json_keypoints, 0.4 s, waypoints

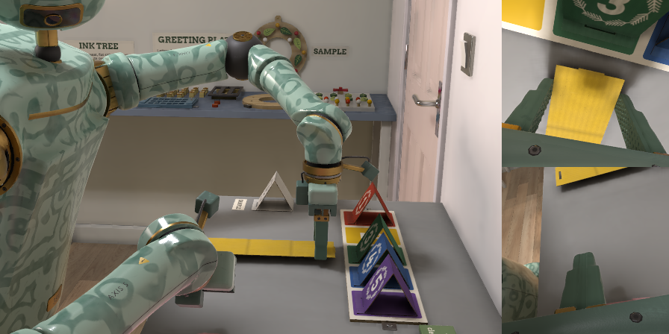R 423 -85 761, -2 82 -57, 100 2 -1, 0. L 592 173 719, 0 1 -100, 3 -100 -1, 68. Base. Camera 583 -962 1200, -10 95 -29, 99 10 0
{"right": {"points": [425.6, -183.6, 829.7, 413.3, -85.5, 761.0, 433.3, -85.2, 760.8]}, "left": {"points": [592.2, 171.9, 838.9, 593.2, 128.8, 718.6, 590.4, 217.0, 719.3]}, "base": [0.0, 0.0, 0.000]}

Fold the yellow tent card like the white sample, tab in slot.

{"right": {"points": [426.4, -183.3, 829.7, 413.1, -85.3, 760.9, 433.2, -84.8, 760.7]}, "left": {"points": [602.7, 75.3, 838.6, 606.3, 33.7, 718.5, 601.1, 117.8, 718.8]}, "base": [0.0, -0.2, 0.000]}
